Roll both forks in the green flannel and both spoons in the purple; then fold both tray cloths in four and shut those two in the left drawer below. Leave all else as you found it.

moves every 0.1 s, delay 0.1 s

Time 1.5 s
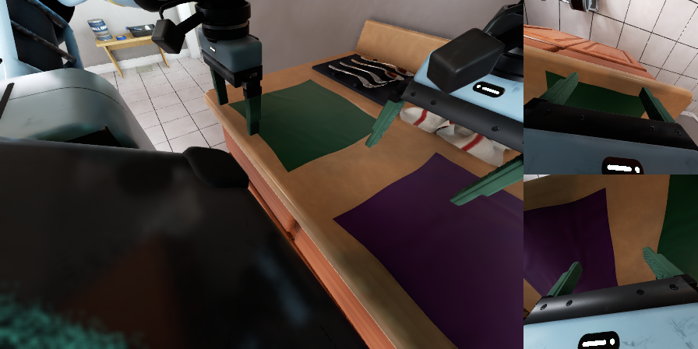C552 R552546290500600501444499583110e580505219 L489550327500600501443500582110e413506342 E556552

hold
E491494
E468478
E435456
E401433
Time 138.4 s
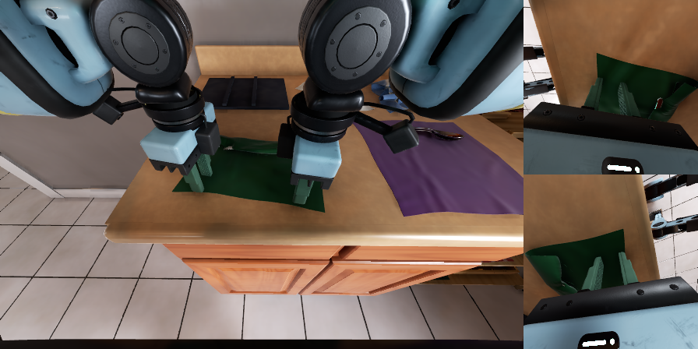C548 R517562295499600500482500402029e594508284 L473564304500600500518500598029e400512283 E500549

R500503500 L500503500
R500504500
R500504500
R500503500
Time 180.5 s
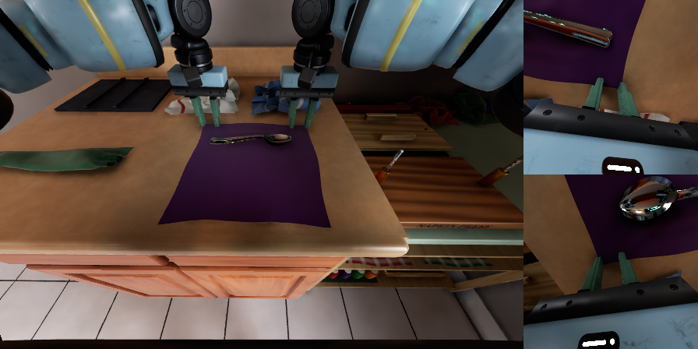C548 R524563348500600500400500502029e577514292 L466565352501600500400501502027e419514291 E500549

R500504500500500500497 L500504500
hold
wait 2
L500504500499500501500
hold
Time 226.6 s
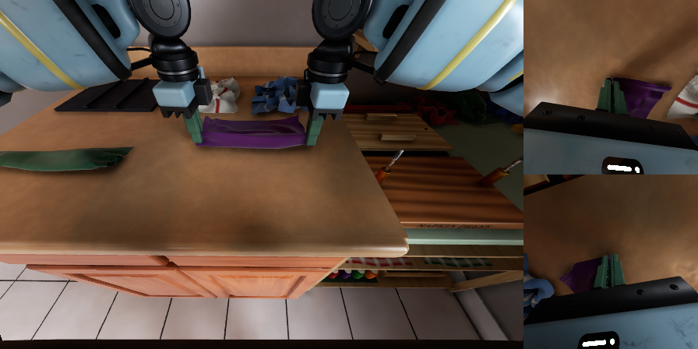C548 R526557328500600496498496400004e590519290 L464559331500600497502503600003e406519288 E500549

R500477499495501500500e491479497 L500478499495500501500e510478497
R500476496495500500500e492483497 L500478496495500500500
R500477494496500500500e494486497 L499477493495500500500
R499478492496500500500e495485496 L500477491495500500500
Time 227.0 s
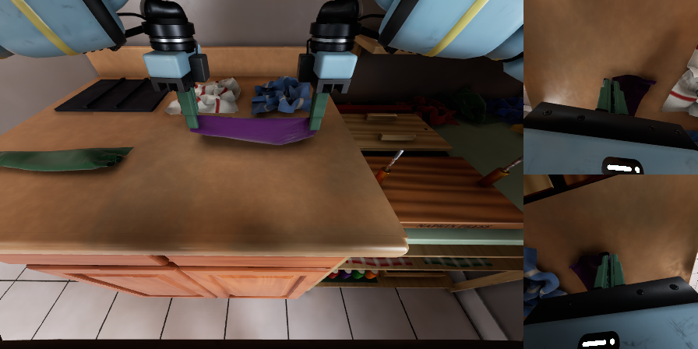C548 R526548327500599489497489401003e587512289 L464549330500599489502511599003e409511287 E500549

R500478489495500500500e496482494 L500478489495499501500e505486496
R500478487495500500500e497485495 L499479487495499501500e504482493
R500480486495500500497e498490496 L499480485495500500500e502485494
R500483484496499500500e500491496 L500483484496500500500
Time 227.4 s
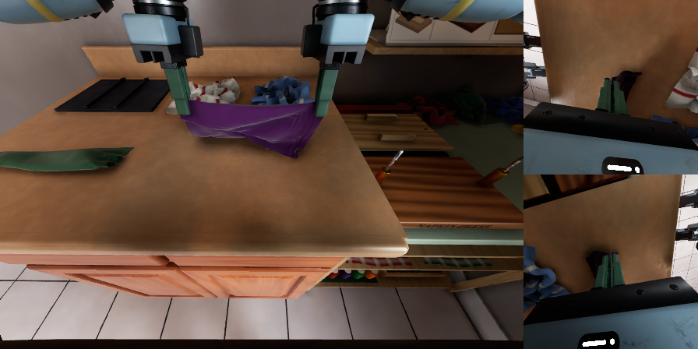C548 R526538322500598482497482402002e585506287 L464540325499598482502518598003e411505285 E500549

R500485483497500500500e503493496 L500485482497500500500
R500487481497500500507e505495496 L499488480497500501500
R500490479497500500500e506496496 L499490479497500500500
R500491479497500500500e506496496 L499492479497500500500
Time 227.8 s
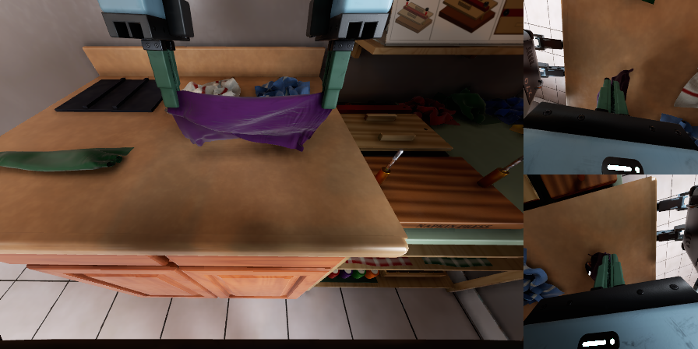C548 R526532314500597477498477403002e587503285 L464534317499597478502522597003e409503283 E500549

R499492480497500500500e505496496 L499493480
R499494484 L499494484499500500500
R500496489 L500495489498500500500
R501497494 L500497494
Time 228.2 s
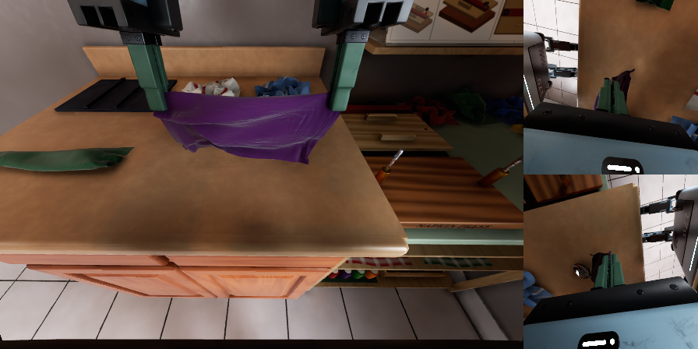C548 R526529306500597475498475403002e589502283 L464530310499597475502525597003e406501281 E500549

R500499498499500500500
hold
hold
hold
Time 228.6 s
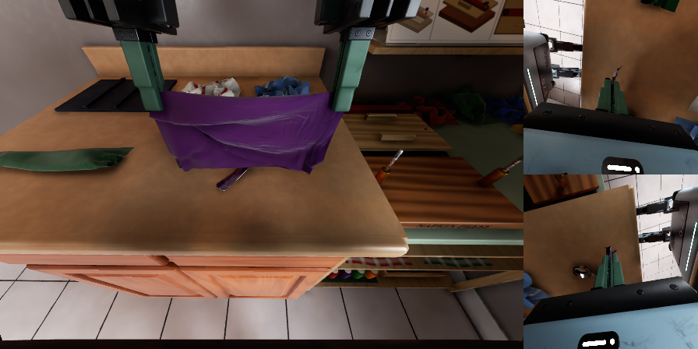C548 R526529305500596474498474404002e589501283 L464530308499597474502526597003e406501281 E500549

hold
hold
hold
hold
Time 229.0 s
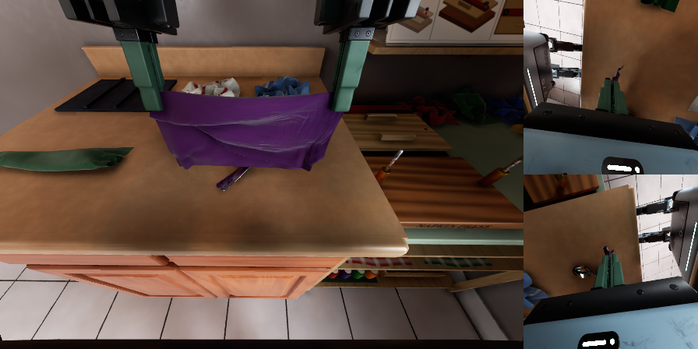C548 R526529305500597474498474404002e589501283 L464530308499597474502526597003e406501281 E500549

hold
hold
hold
hold
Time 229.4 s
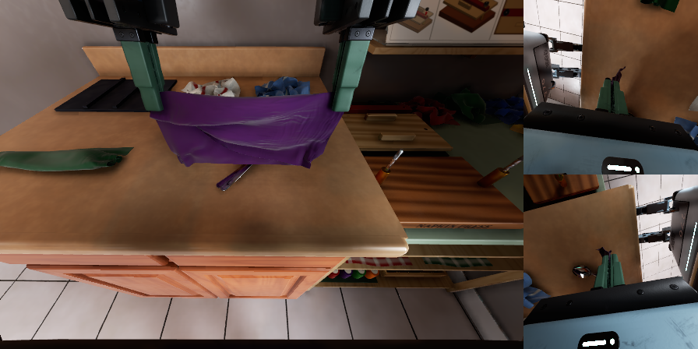C548 R526529305500597474498474404002e589501283 L464530308499597474502526597003e406501281 E500549

hold
hold
hold
hold
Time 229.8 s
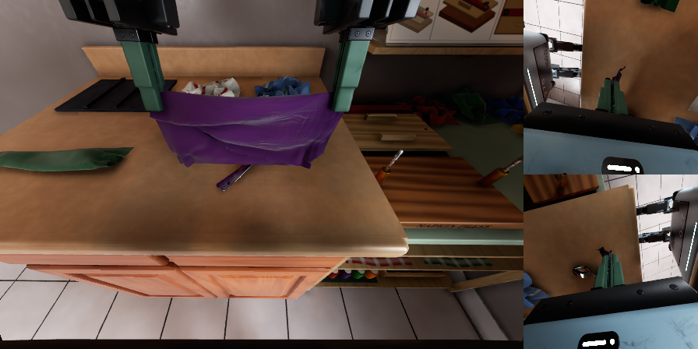C548 R526529305500597474498474404002e589501283 L464530308499597474502526597003e406501281 E500549

hold
hold
hold
hold
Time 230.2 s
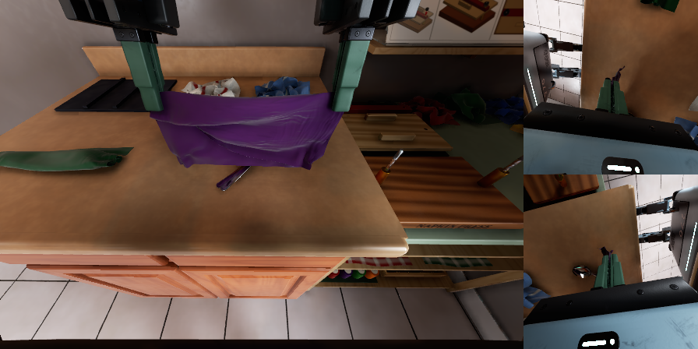C548 R526529305500597474498474404002e589501283 L464530308499597474502526597003e406501281 E500549

hold
hold
hold
hold
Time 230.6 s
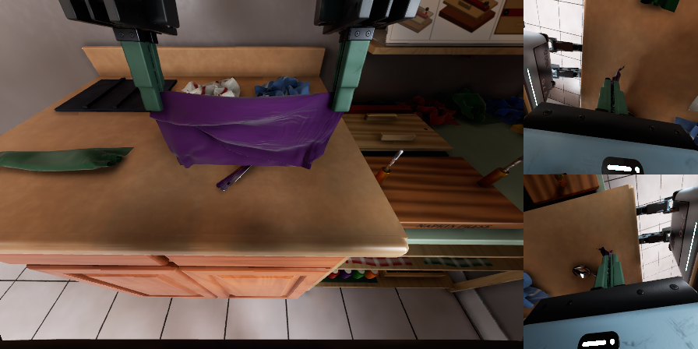C548 R526529305500597474498474404002e589501283 L464530308499597474502526597003e406501281 E500549

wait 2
B500503500
B500509500
R499500500 B500516500
B500522499
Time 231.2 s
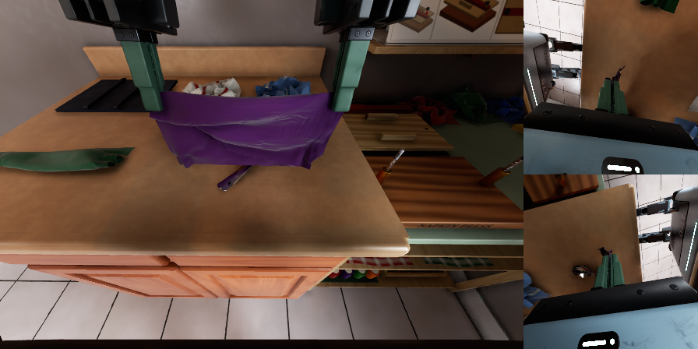C548 R526529305500597474498474404002e588502283 L464530308499597474502526597003e404501281 E500549

B499527499
B499531499
B500533500
B500534500
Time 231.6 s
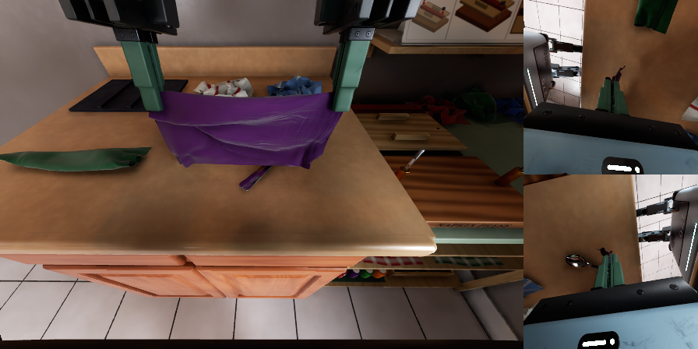C548 R526529305500597474498474404002e587502283 L464530308499597474502526597003e404501281 E500549

B500532499
B499529499
B499524500
L501500500 B500518500
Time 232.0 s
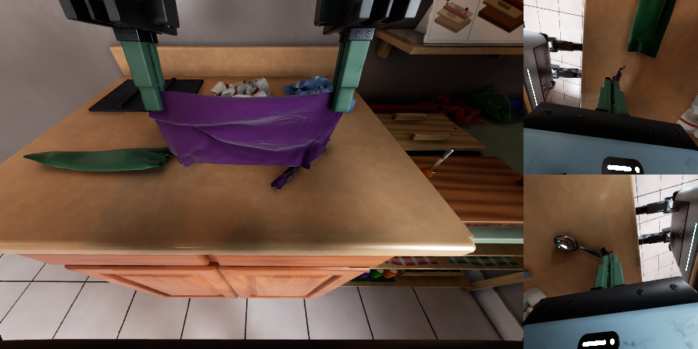C548 R526529305500596474498474404002e588502283 L464530308499597474502526597003e405501281 E500549

B500511500
hold
hold
hold
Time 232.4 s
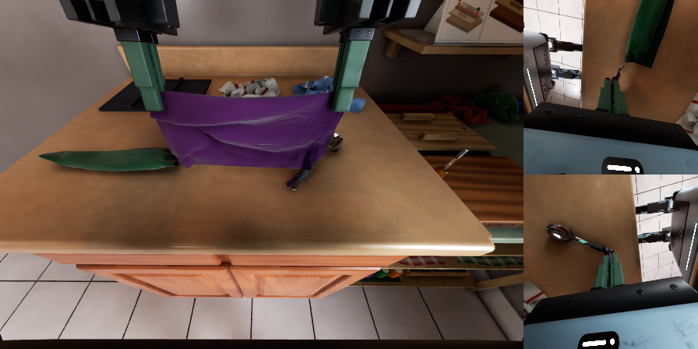C548 R526529305500596474498474404002e589501283 L464530309499597474502526597003e406501281 E500549

hold
hold
hold
hold
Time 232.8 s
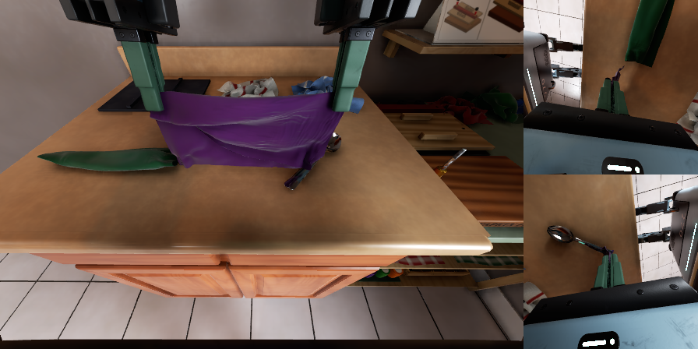C548 R526529305500597474498474404002e589502283 L464530309499597474502526597003e406501281 E500549

hold
hold
R500499507502500500500 L500499507502500500500
R501498515505500500500 L501498515504500500500
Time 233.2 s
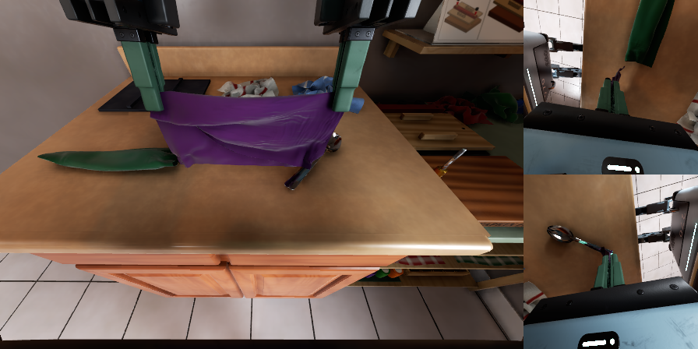C548 R526529306500597474498474403002e589501283 L464530309499597475502525597003e406501281 E500549

R502497523508500500500 L502497523508500500500
R502497530512500500500 L503497529512500499500
R502496534514500500500 L503496533514500499500e507495500
R502496536515499500500 L503496536514500499500e508494500
